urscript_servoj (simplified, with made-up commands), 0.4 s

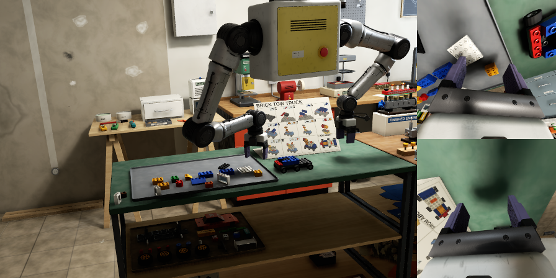R joints 18 82 -91 125 24 -46 -6, 140 -400 922, 0 0 -100, -98 19 0, 77. L joints 9 26 -71 116 17 -94 23, 205 58 901, 0 -1 -100, -78 -62 1, 74. Torso joints 565. Camera -1247 892 1436, 89 -37 -26, -40 -92 -6
right: servoj([0.3163, 1.4283, -1.5921, 2.1835, 0.4179, -0.7986, -0.1102])
right: rq_move(46)
left: servoj([0.1628, 0.4500, -1.2470, 2.0321, 0.2995, -1.6416, 0.3936])
left: rq_move(54)
set_torso([0.565])

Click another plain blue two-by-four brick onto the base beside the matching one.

right: servoj([0.3162, 1.4280, -1.5920, 2.1835, 0.4174, -0.7995, -0.1098])
left: servoj([0.0853, 0.5633, -1.0986, 2.0470, 0.3230, -1.5670, 0.5506])
left: rq_move(52)
